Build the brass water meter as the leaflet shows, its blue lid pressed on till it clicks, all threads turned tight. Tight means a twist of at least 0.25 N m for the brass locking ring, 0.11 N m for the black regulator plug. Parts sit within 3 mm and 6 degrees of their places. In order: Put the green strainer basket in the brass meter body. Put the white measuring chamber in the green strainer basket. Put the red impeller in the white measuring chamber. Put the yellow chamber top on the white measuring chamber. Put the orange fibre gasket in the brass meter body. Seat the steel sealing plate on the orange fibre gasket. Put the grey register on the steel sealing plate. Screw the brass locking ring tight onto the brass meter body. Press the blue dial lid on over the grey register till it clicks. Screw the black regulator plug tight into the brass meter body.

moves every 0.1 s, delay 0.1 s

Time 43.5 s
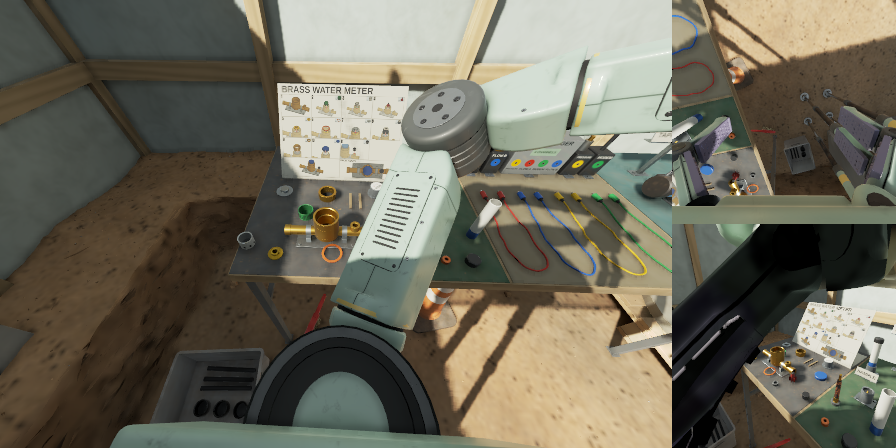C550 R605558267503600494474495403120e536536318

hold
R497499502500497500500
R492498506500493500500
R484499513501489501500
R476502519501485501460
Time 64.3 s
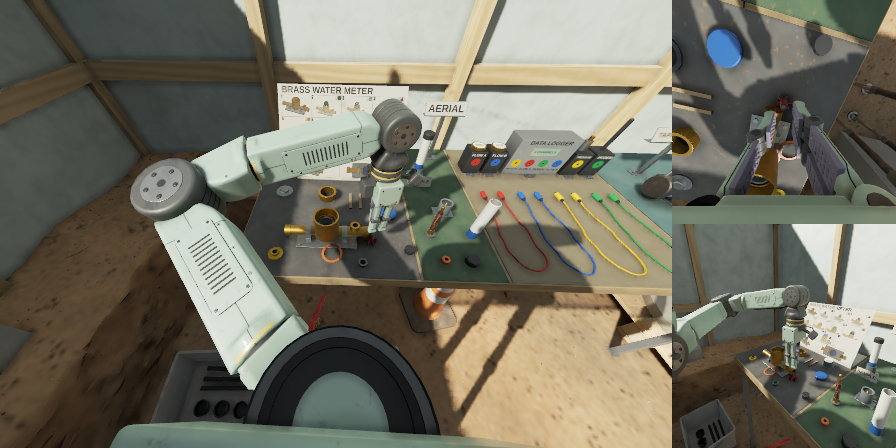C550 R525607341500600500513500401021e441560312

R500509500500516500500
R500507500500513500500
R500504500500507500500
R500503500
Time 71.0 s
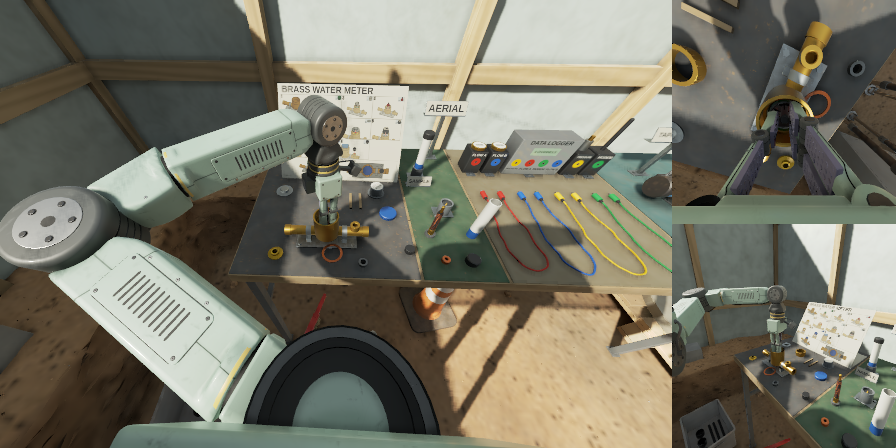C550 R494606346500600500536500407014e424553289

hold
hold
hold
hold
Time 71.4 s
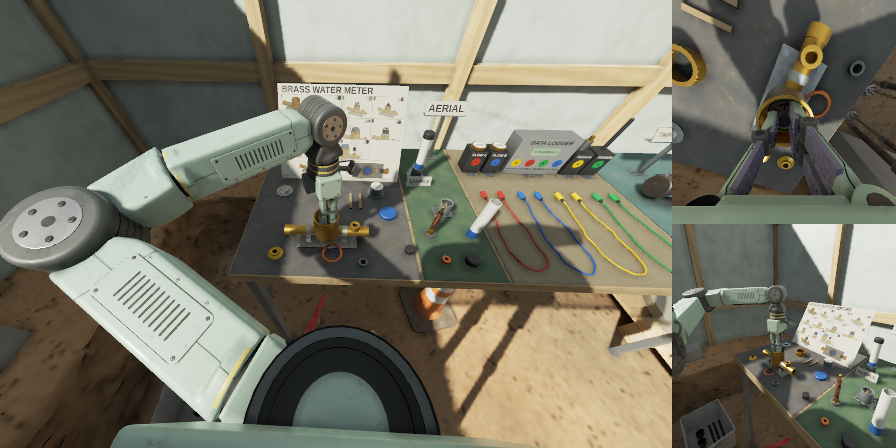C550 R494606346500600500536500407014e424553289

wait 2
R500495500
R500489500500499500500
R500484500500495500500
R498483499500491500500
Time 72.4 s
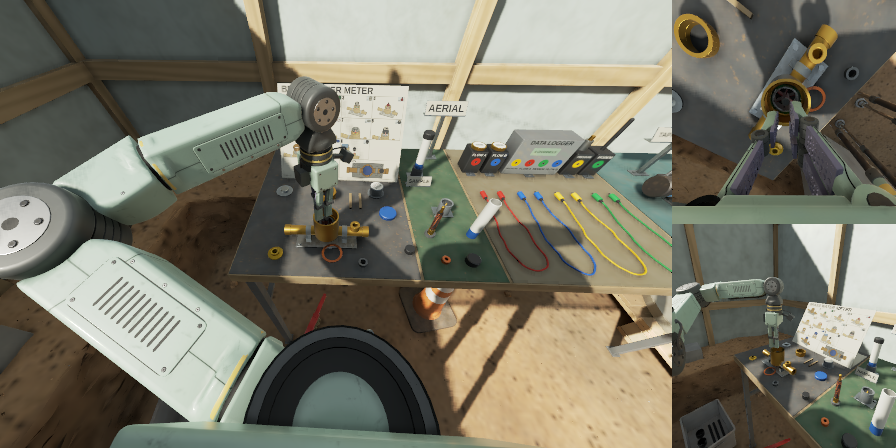C550 R488599344500600500559500419019e422548282

R461509483500480500500
R458513482500480500500
R459517482500480500500
R462519483500481500500
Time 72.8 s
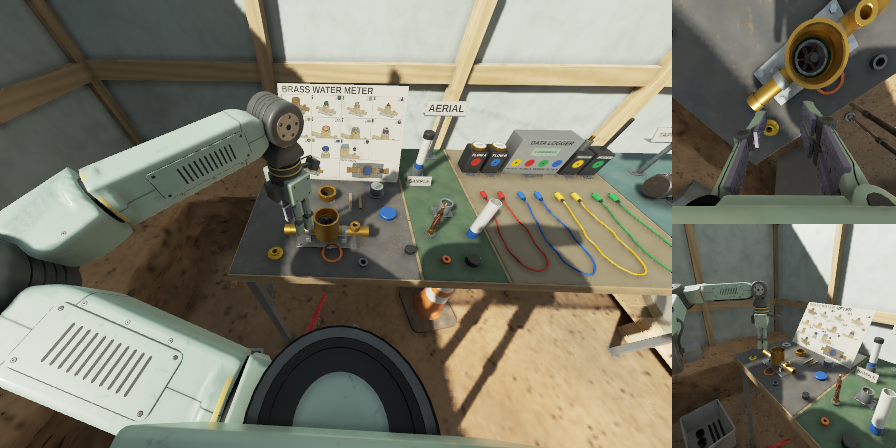C550 R472603337500600501579500439045e416550266

R467520485499480500500
R473520489499481500500
R482520493500484500500
R489518495500488501500
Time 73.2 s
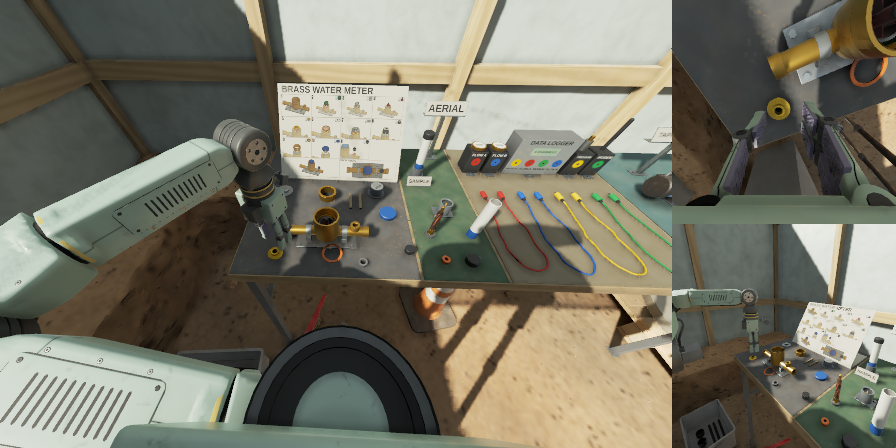C550 R461611332501600500591499460045e413553256

R495514498500493501500
R498510499
hold
R500501500500500500500
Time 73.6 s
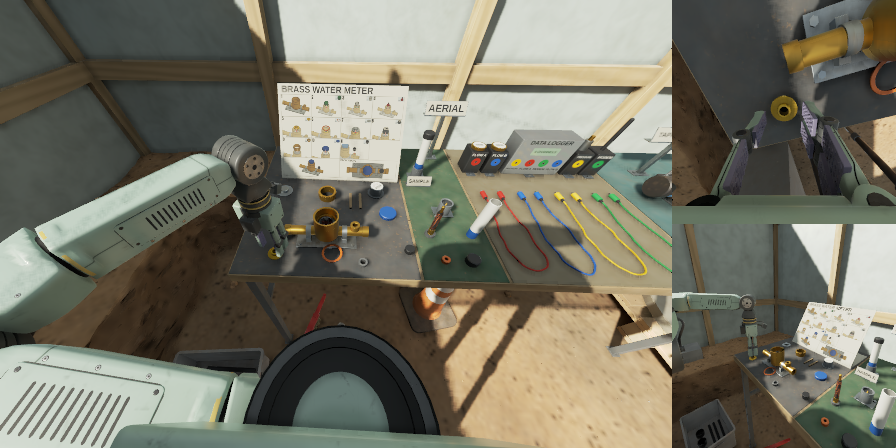C550 R459616331500600500595500468045e412555253

hold
hold
R500504501
R500508501
R501511501
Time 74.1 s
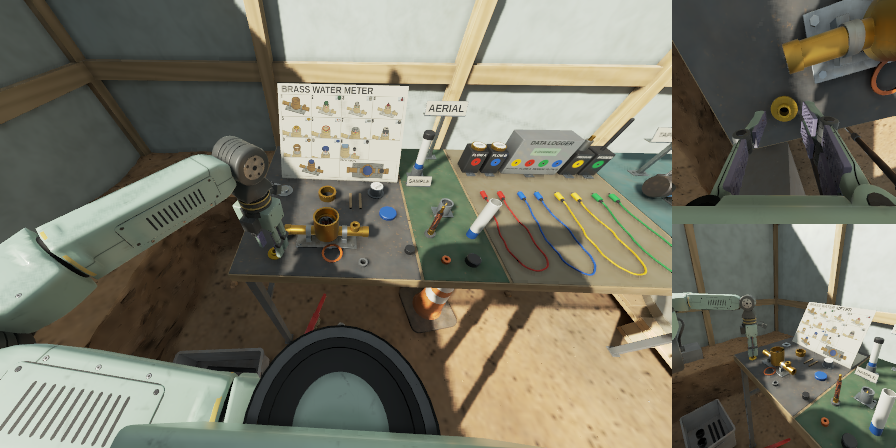C550 R459617331500600500595500468045e412555254

R501511500
R500509500
R499506500
hold
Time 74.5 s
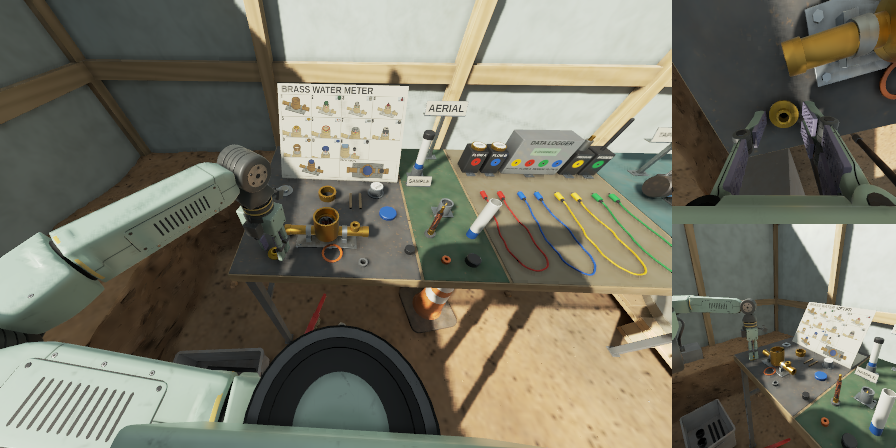C550 R459621332500600500595500468045e412557254

hold
hold
R501500500500500500472
hold
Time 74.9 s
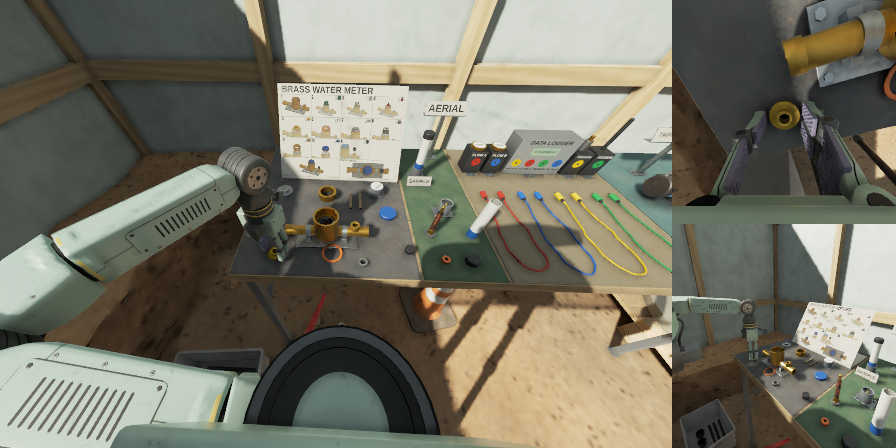C550 R459622332500600500595500468045e412557254

R500500500
hold
hold
hold
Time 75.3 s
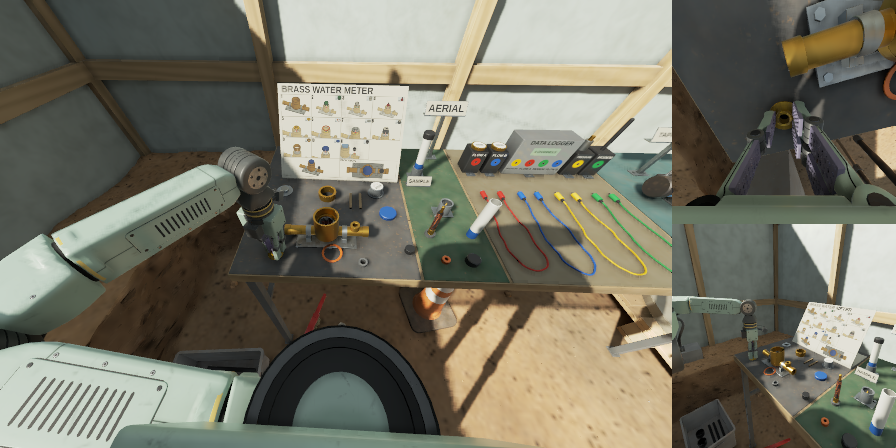C550 R459622332500600500595500468020e412557254

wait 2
R500494500
R501488500
R504479502500498500500
R509472504500495500500
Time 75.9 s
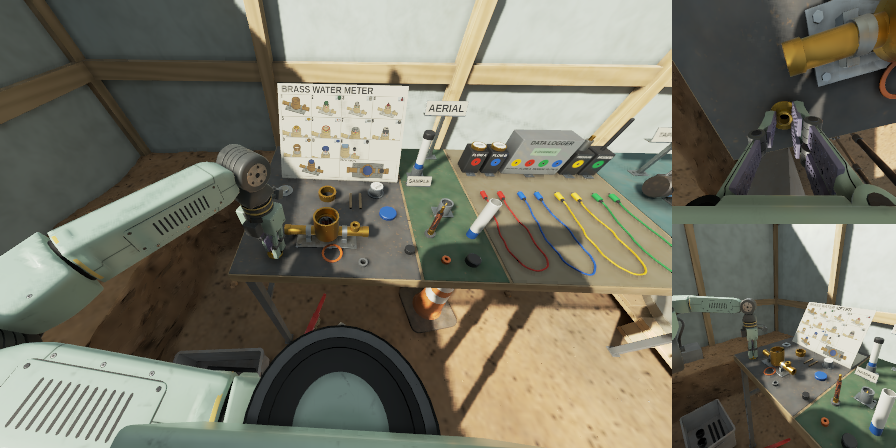C550 R459619332500600500595500468020e412555254

R519466508500493500500
R527465511500492500500
R535465515500491500500
R539469517500490500500
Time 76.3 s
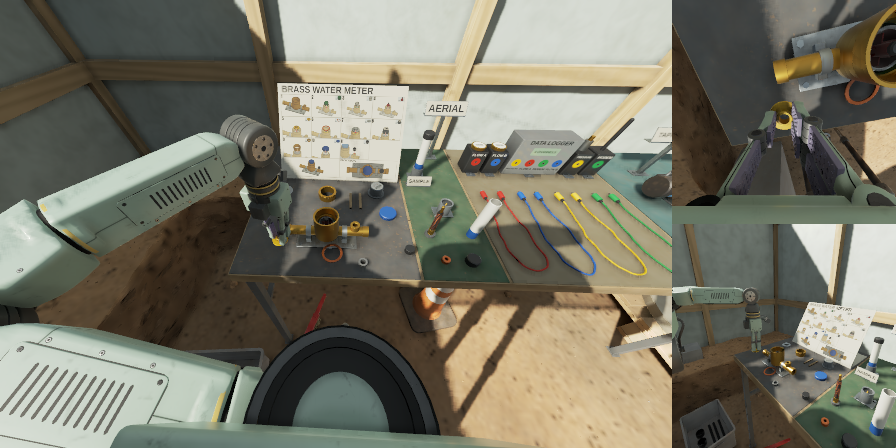C550 R467605335500600500597500478020e417546263

R540474517500491500500e514489539
R540479517500491499500e513500541
R538485516500491499500e515498538
R533493514500491500500
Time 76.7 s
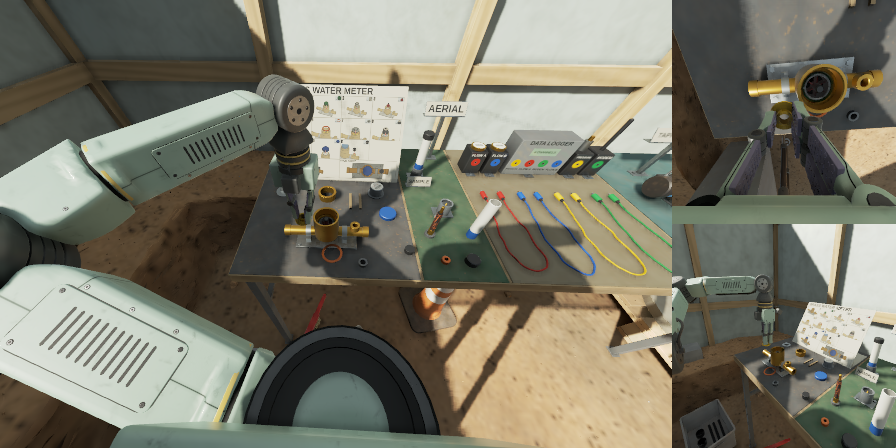C550 R484595342500600500600500491020e423542278

R525501511500492500500
R517508507500494500500e506506517
R508511504e499516512
R503509501e496517507
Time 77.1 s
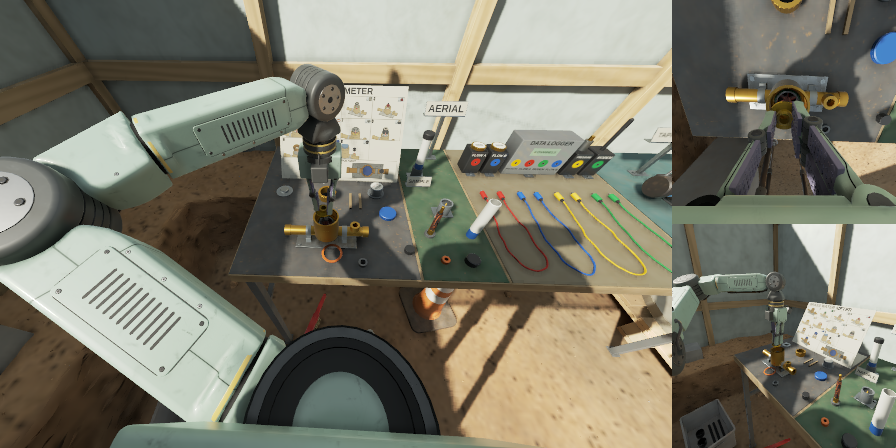C550 R493595346500600500600500500020e426541285

R500505500e497511503
R500502500
hold
hold
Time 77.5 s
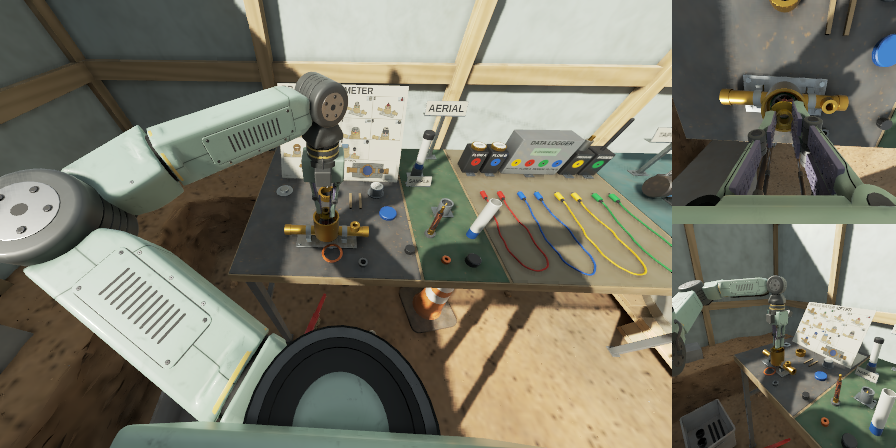C550 R493597346500600500600500501020e426546287

R500503500
R500507500
R500509500
R500509500
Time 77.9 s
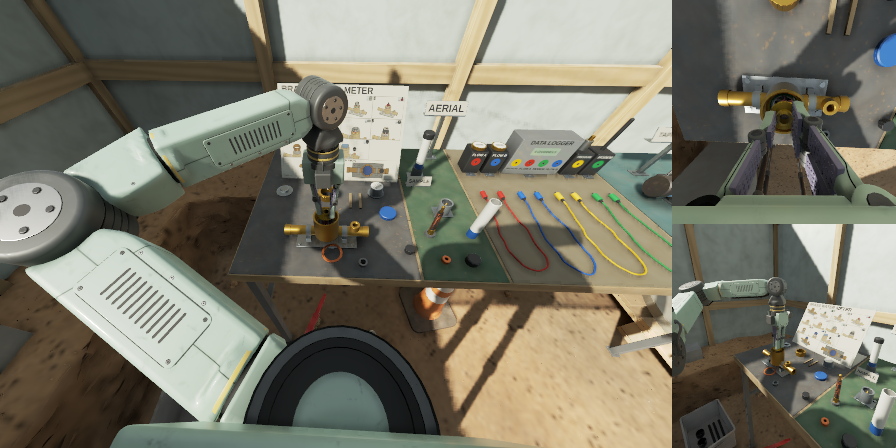C550 R493599346500600500600500501020e426546287

R500508500
R500505500
R500502500
hold
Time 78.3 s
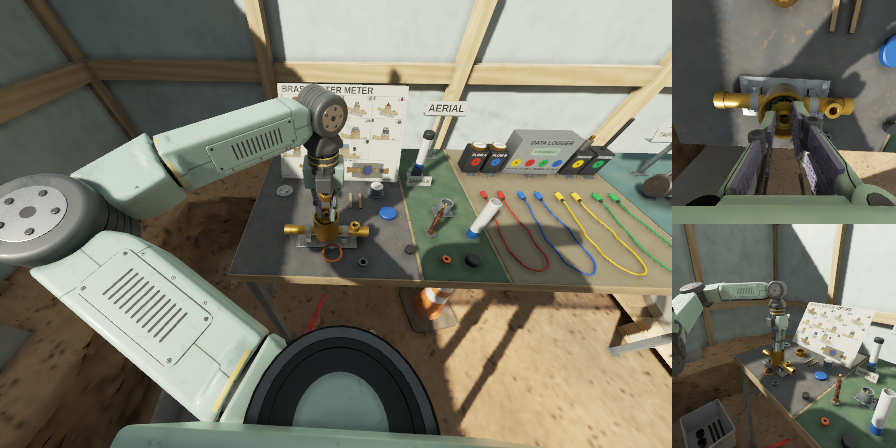C550 R493602346500600500600500501020e425548288

hold
R500500500500499500504
hold
hold
hold
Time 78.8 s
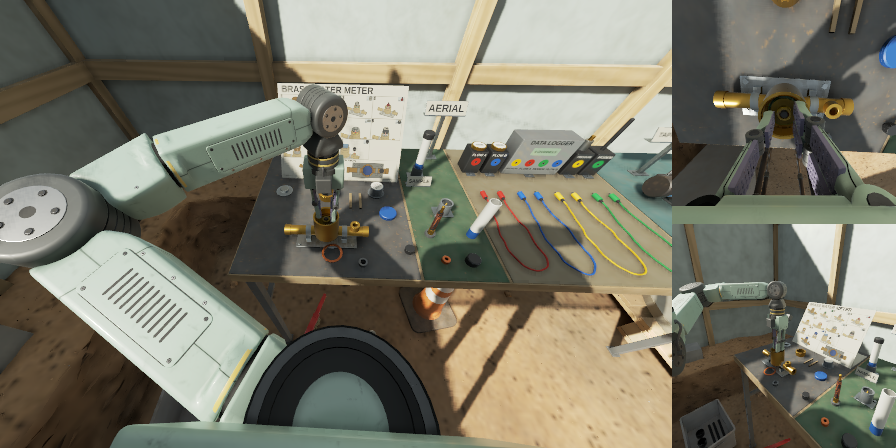C550 R493602346500600500600500502024e425548288

hold
hold
R500500500500500500489
hold
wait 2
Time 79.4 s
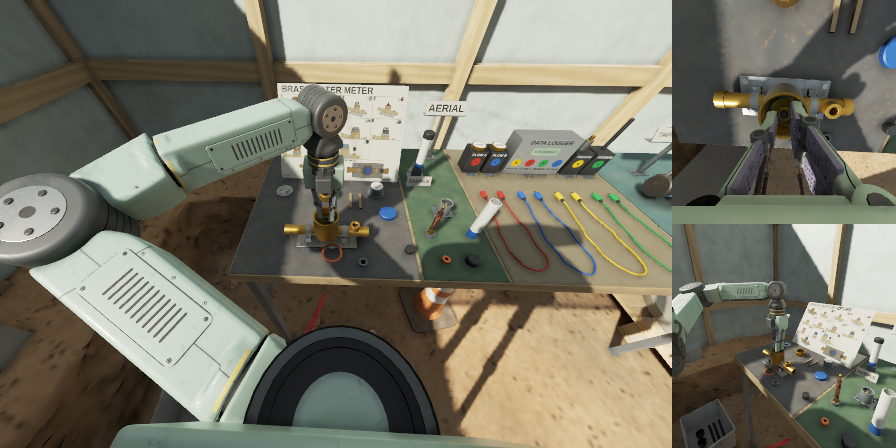C550 R493602346500600500600500502013e425548288

R500502500
R500504500
R500506500
R500506500
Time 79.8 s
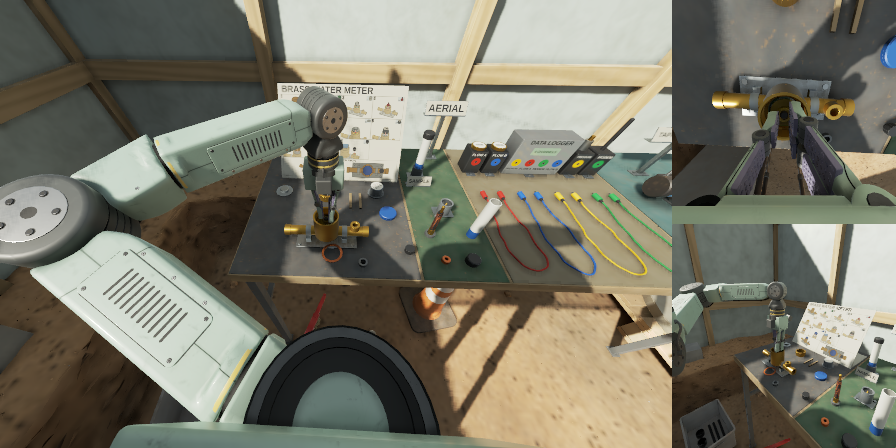C550 R493603346500600500600500502013e425548288

R500506500
R500505500
R500504500
R500504501
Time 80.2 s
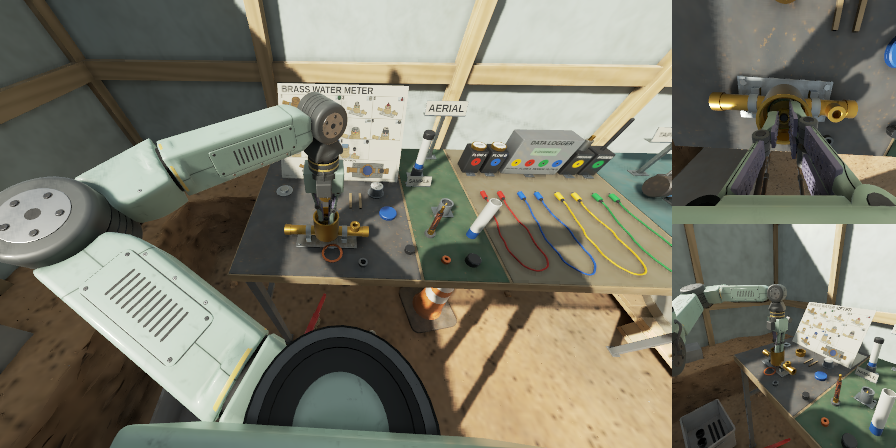C550 R493605346500600500600500502013e425549288

hold
R500505501
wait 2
R500498501
R500491500
R501483499501501500500
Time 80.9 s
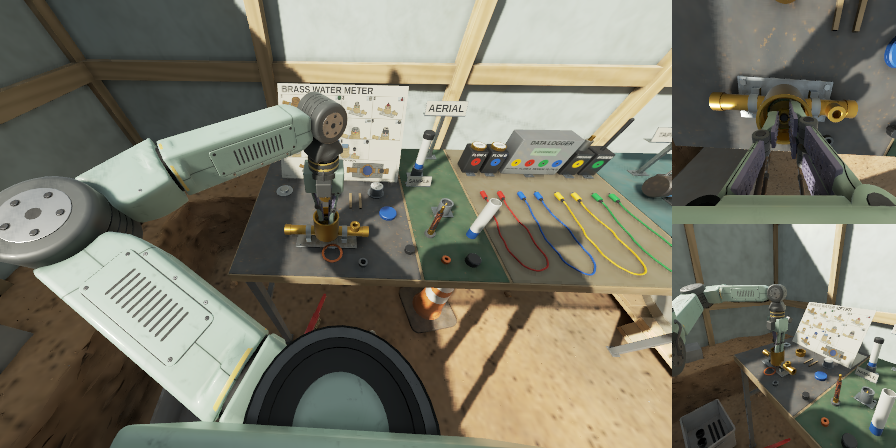C550 R493604346500600499600500502013e425549288

R502480495502502500500
R503488486502502500500
R505500476501503500540
R507512469501503499540
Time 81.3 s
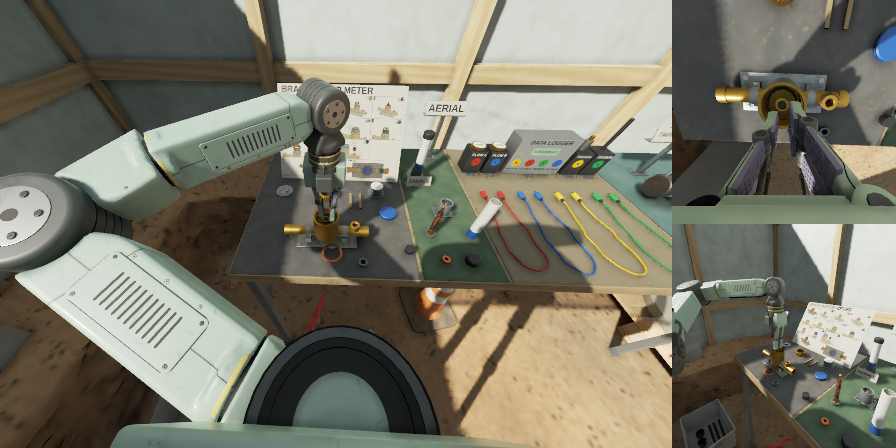C550 R494599342500600502600500499013e425546286

R508521468502503499540
R506527475502503500540
R504532481500503500540
R502532492500502500540
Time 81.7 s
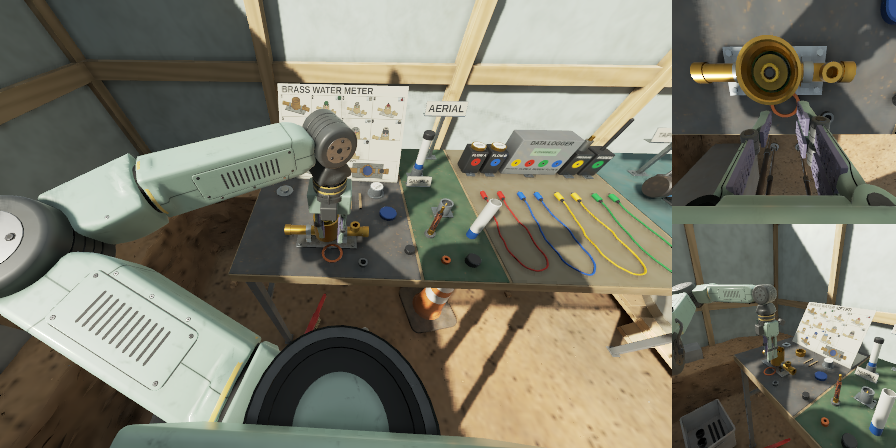C550 R497607331500600505600501494037e421548280

R501527498500502500533
R500521500
R500513500
R500507500
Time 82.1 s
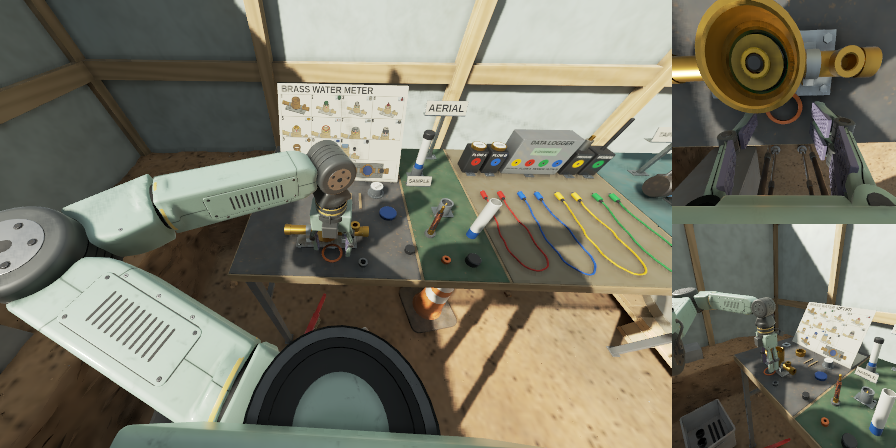C550 R497618330500600505600500492074e420553280

R500502500
hold
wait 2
R500504502503500500500
R500508504506500500500
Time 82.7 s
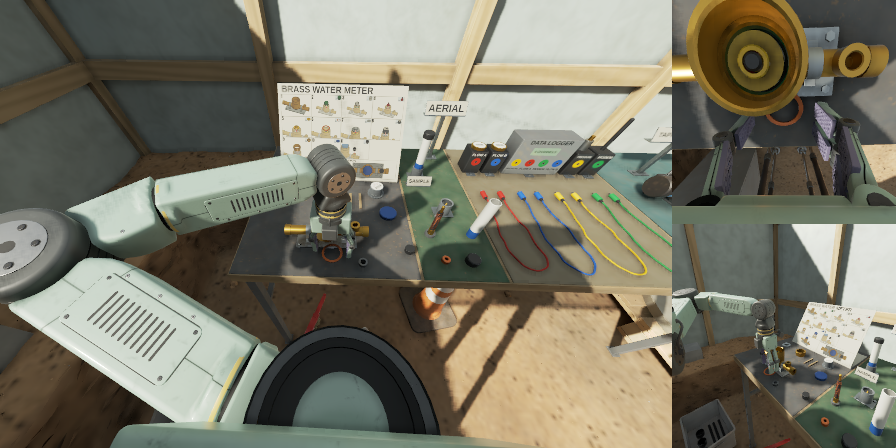C550 R497618330500600505600500492074e420553280

R500511503
R500512501502500499500
R500510500
R500506500
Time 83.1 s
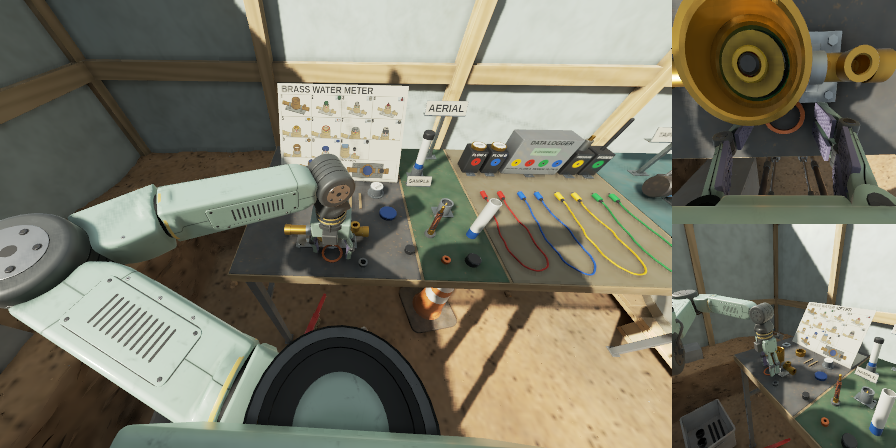C550 R497622331500599511600500492074e419555280

R500502500
hold
hold
R500500500500500500479
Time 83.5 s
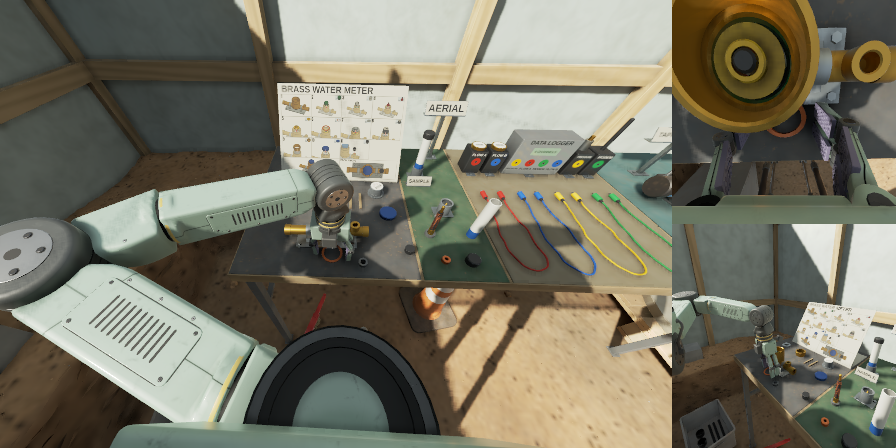C550 R497624331501599511600500492074e419556279

hold
hold
hold
hold
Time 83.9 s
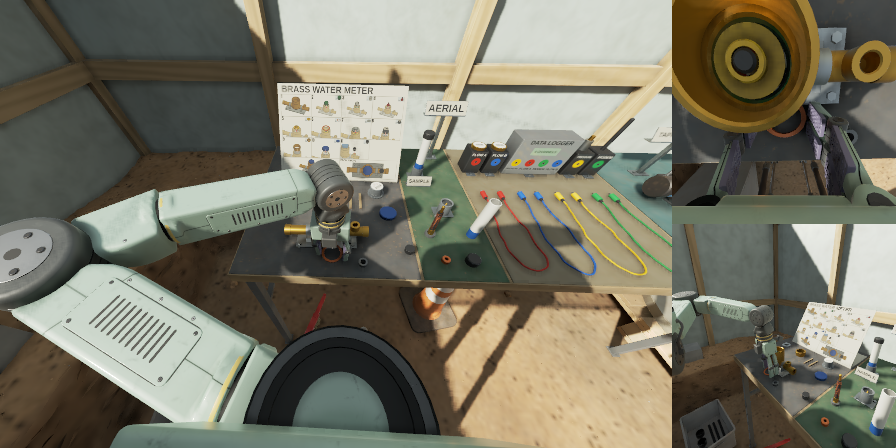C550 R497624331501599511600500492056e419556279

hold
hold
R500500500500500500497
R500500500500500500497
R500500500500500500497
R500500500500500500497
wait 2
R499497498494500501500
R497494497489500501500
R496495496491500501500
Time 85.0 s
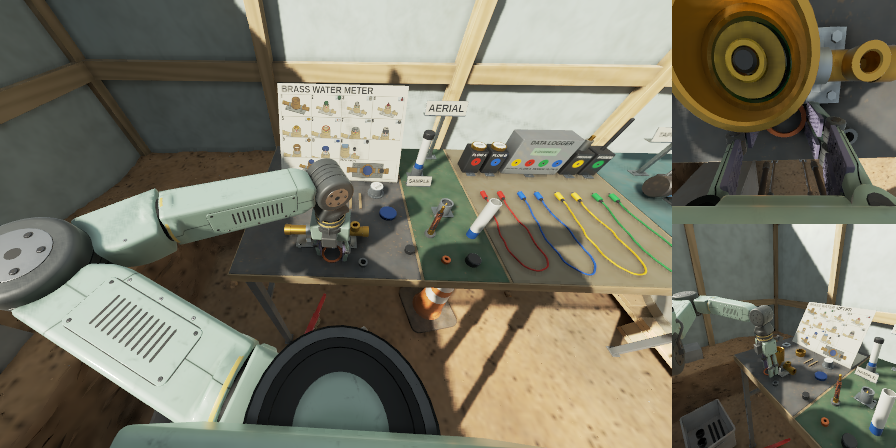C550 R497623331500600506600500492055e420555281

R496497495496500500500
R498493496
R499485498
R500474500e500492497
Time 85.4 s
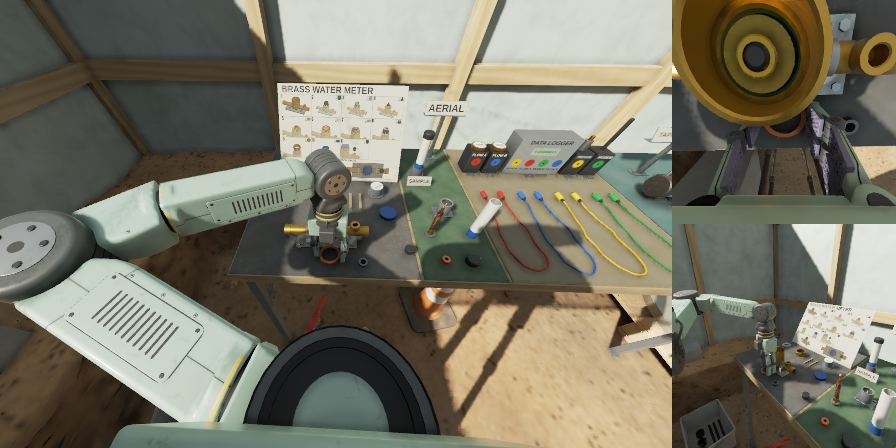C550 R496621329500600500600500492055e420555281

R500465500
R500462500
R500463501
R499467507
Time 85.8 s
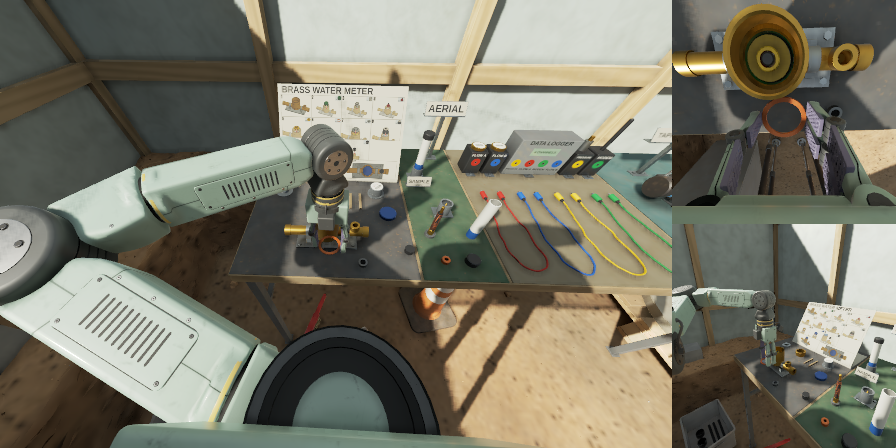C550 R496609329500600500600500492055e420550279

R498473515
R496482527
R495489536
R495500535
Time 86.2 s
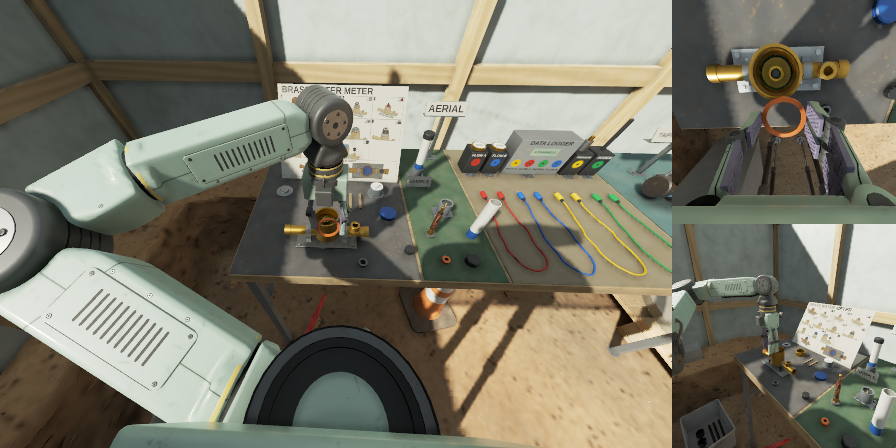C550 R495597337500600500600500492055e424545283

R497509528
R498513515
R499511505
R500506500
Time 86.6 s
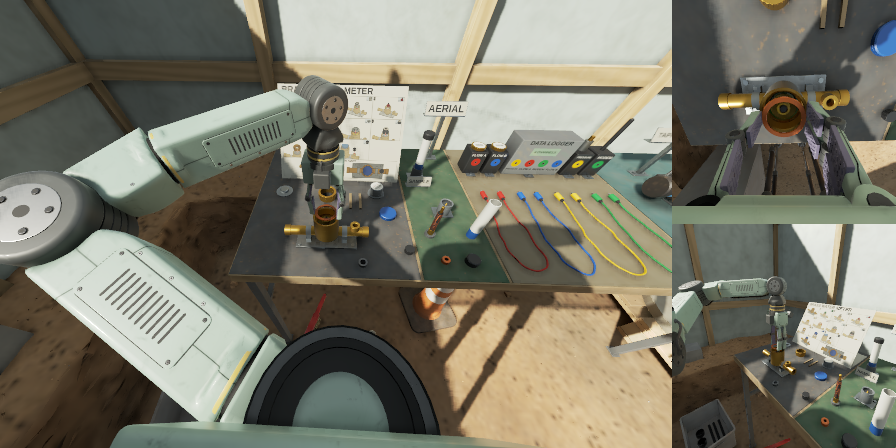C550 R494599346500600499600500492055e425547287

hold
R500501500
hold
hold
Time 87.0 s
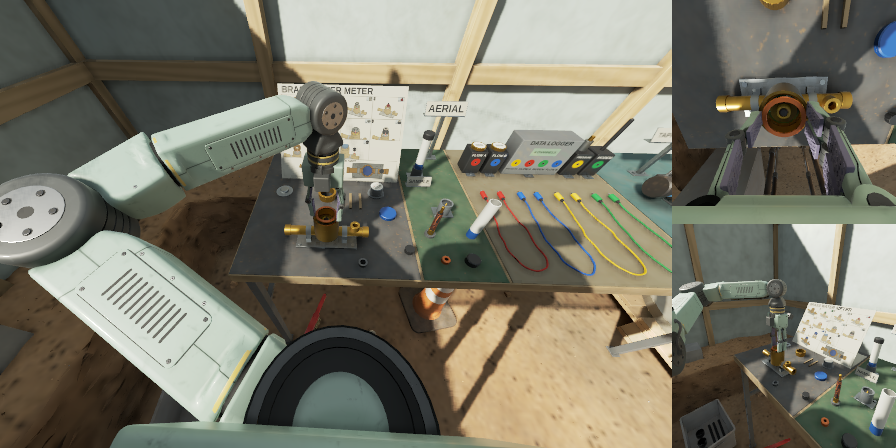C550 R494601346500600500600500492055e425547287

R500501500
R500502500
R500502500
R500502500
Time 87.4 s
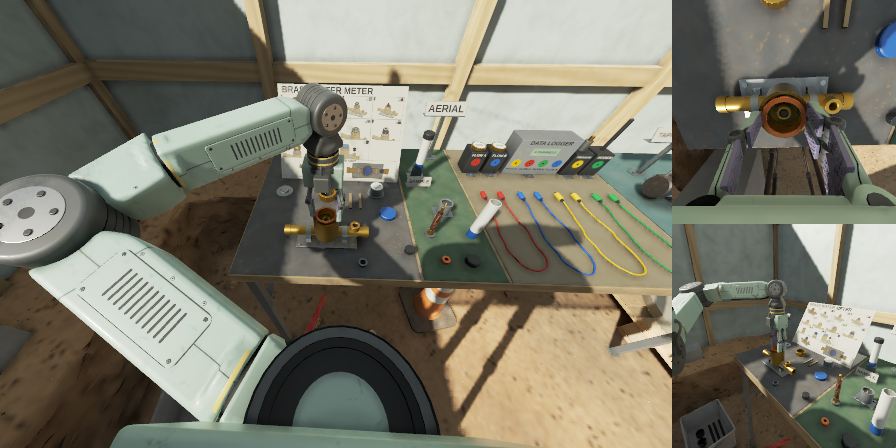C550 R493601346500600500600500492055e425548287

R500502500
R500502500
hold
hold
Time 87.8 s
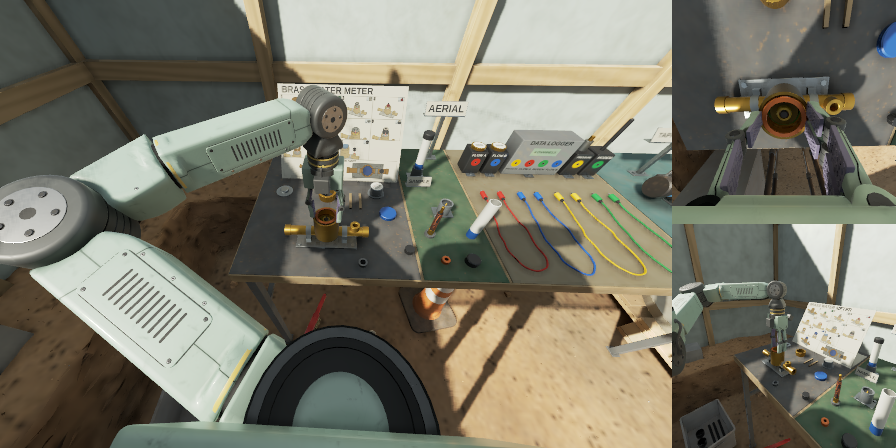C550 R493602346500600500600500492055e425548287

hold
R500500500500500500508
hold
hold
hold
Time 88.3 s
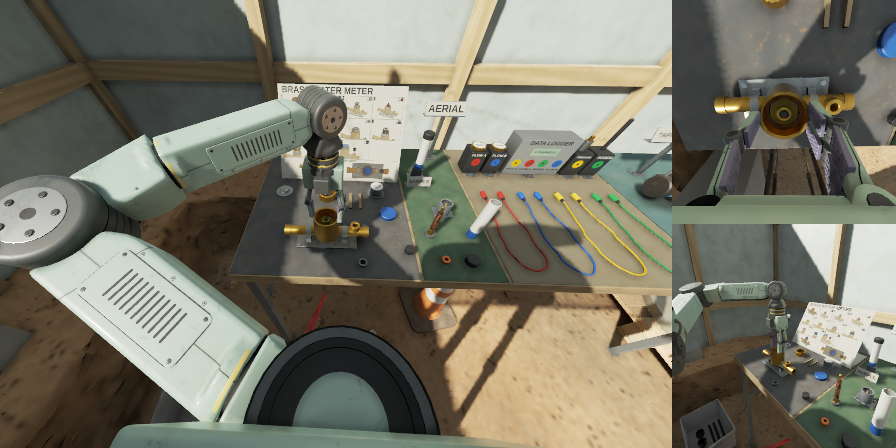C550 R493602346500600500600500492063e425548287

hold
hold
R499495501
R497491503
R492491510500499500500
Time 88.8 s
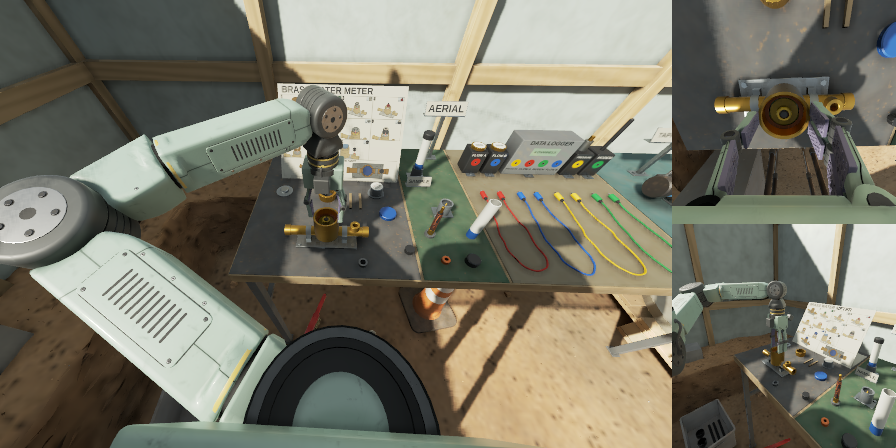C550 R493602346500600500600500492064e425548287

R485495519500499500490
R478501529500499500500
R472504536500498500500
R468508542
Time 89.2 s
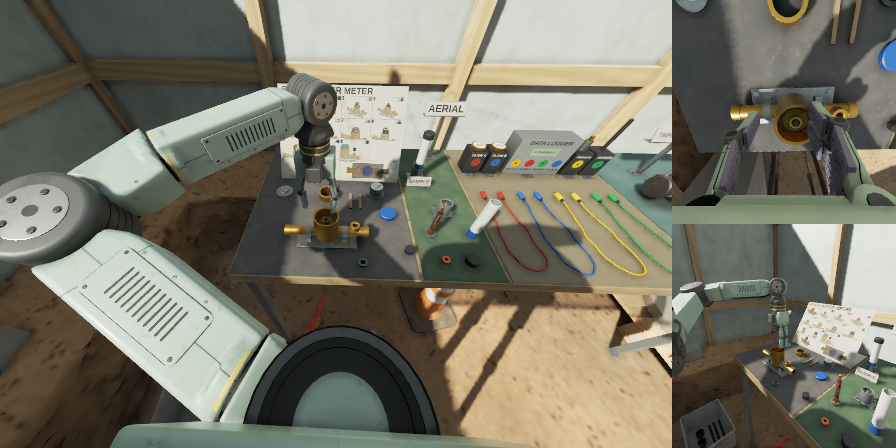C550 R488599353500600500600500494058e426548288

R467510543500498500500
R468512543500498500500
R467513543501498501500
R467514543501498501500
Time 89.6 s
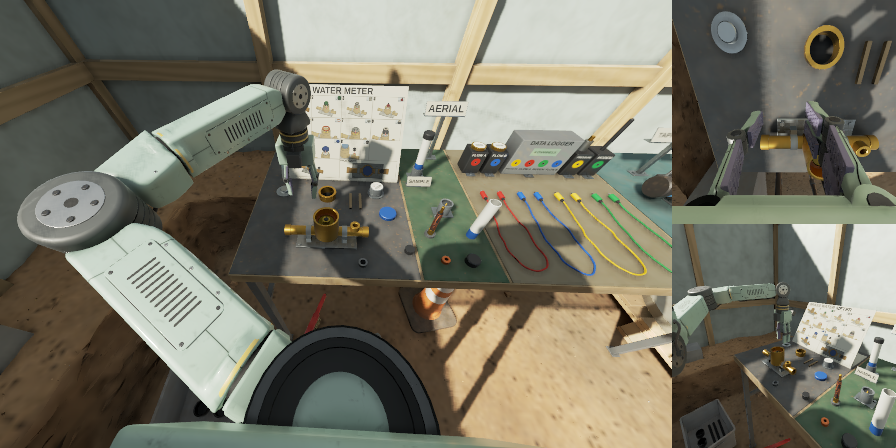C550 R473604373501600499600499497054e429553296

R468516541501498501500
R470517539501498501500
R474516534501498501500
R480516527501498500500
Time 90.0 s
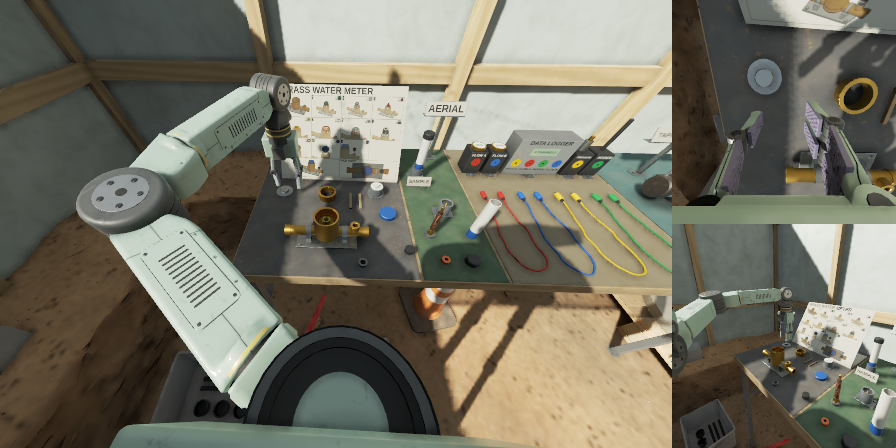C550 R462609387500600499600500499054e433556303

R485515519
R492514511
R497510505501500501500
R500506501
